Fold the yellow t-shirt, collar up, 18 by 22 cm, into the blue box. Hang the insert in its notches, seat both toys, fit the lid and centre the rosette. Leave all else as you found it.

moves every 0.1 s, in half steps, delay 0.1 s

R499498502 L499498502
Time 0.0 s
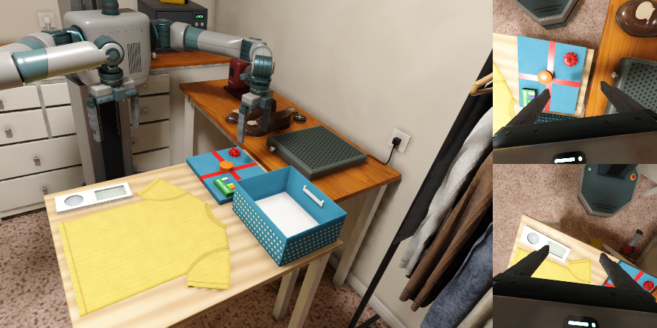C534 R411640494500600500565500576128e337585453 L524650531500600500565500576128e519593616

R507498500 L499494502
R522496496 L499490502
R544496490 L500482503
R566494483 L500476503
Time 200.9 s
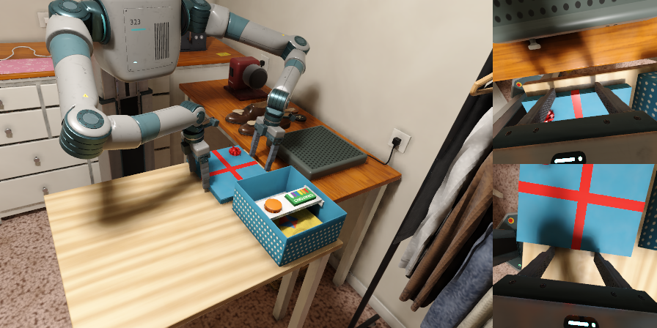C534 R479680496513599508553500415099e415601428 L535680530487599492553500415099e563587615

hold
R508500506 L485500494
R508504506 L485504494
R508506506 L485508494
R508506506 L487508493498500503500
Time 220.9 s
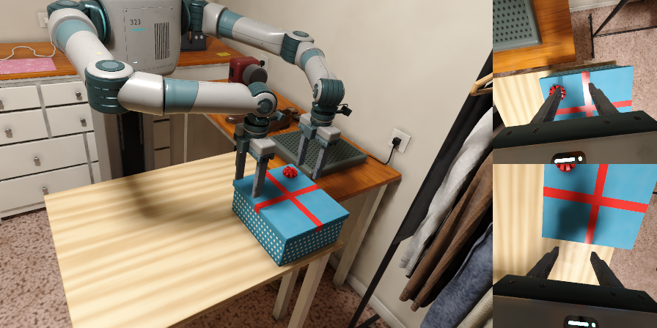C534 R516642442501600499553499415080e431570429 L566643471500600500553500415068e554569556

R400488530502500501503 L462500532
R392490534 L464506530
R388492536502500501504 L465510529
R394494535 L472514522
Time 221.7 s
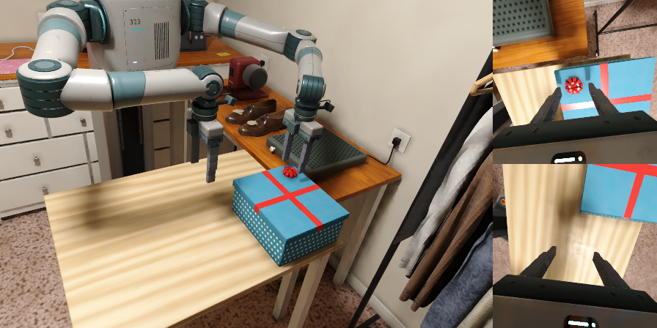C534 R483639451501600500553499415094e405570417 L556646479500600500553500415068e558570565

R445502522500500503504 L497522500
R454502516 L498524503
R462502515 L498522503
R472502512502500501500 L499520502
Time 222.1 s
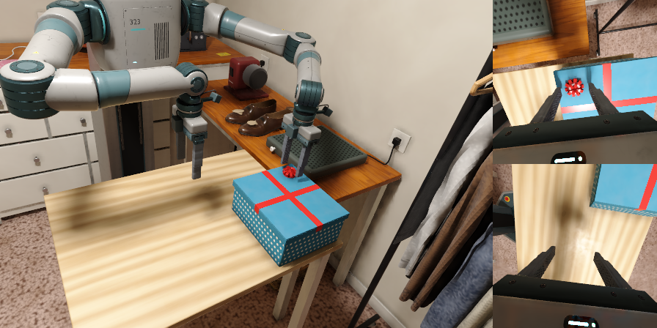C534 R473639455501600500553499415098e398570415 L555650479500600500553500415068e557573564

R477502511 L499516502
R484502508 L499514502
R488502506500500500503 L500510503
L500506503
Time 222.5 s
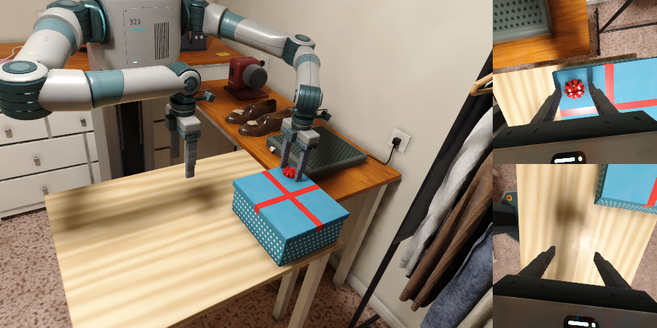C534 R469640456500600500553500415098e395571414 L555653480500600500553500415068e557575564

L499502502
hold
hold
hold
hold
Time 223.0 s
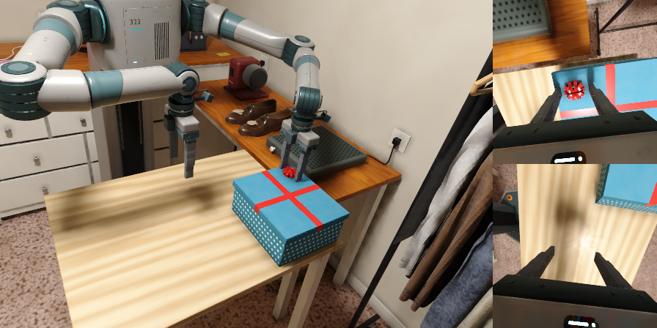C534 R468640457500600500553500415101e394571414 L556654480500600500553500415068e557575564

hold
hold
R499498504 L499498504
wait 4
L499498502498500499497
hold
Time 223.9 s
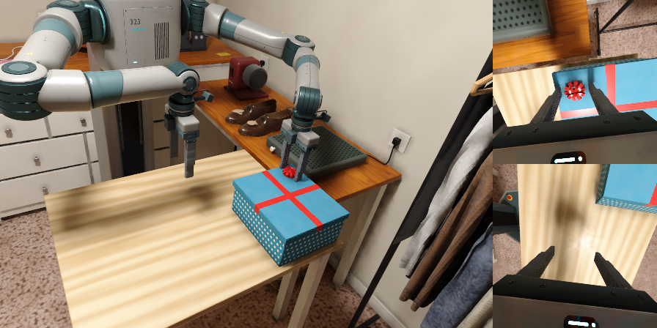C534 R468640457500600500553500415101e395571414 L556654480500600500553500415068e557575565

L499500502500500500497
hold
L497498500500500500497
L499498502
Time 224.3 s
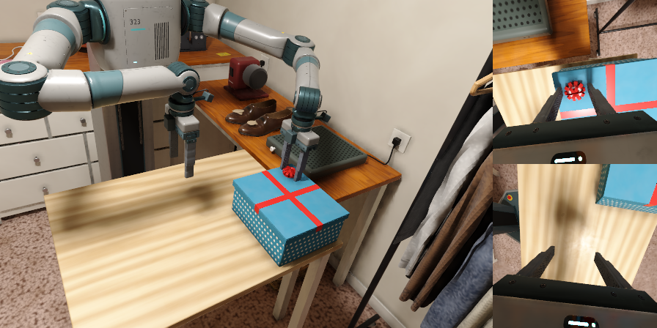C534 R468640457500600500553500415101e395571414 L556655480500600500553500415062e557575565

L499498502500500500497
hold
L499498502500500500497
hold
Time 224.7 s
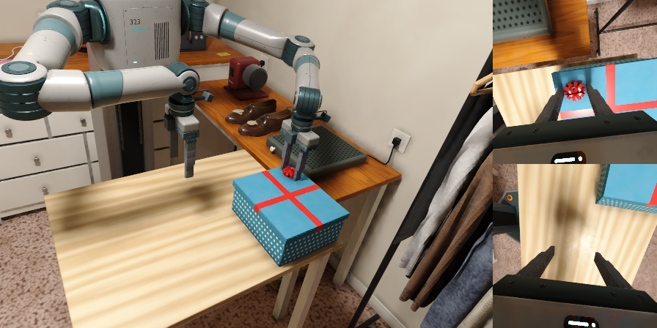C534 R468640457500600500553500415101e395571414 L556655480500600500553500415056e557576565

L499498502500500500497
hold
L498498503500500500497
hold
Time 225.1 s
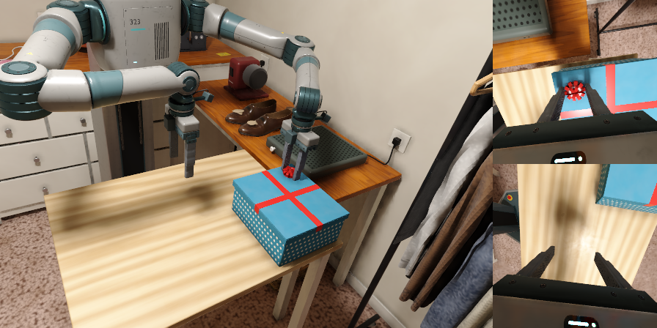C534 R468640457500600500553500415101e395571414 L556655480500600500553500415051e557576565

hold
L499498502
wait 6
L499494502
L499490502e499490494
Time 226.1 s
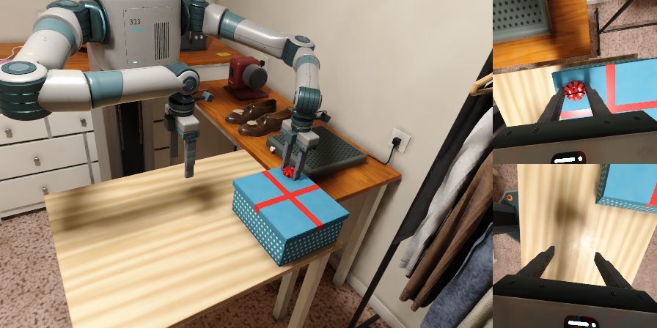C534 R468640457500600500553500415101e395571414 L556655480500600500553500415051e557576565

Re504494501 L499486502
L499484502
L498480499
L497480493
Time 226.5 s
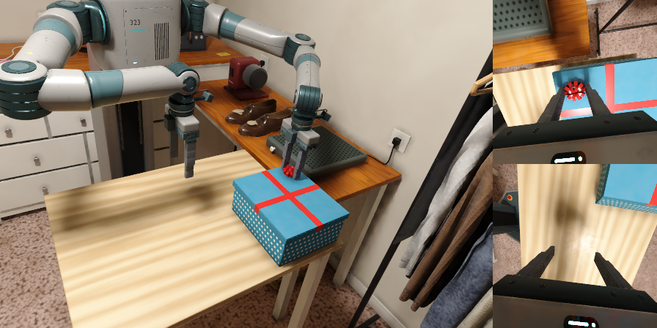C534 R468640457500600500553500415101e395570414 L556653480500600500553500415051e557573565

L495480477
L493482458
L491484440
L488488430
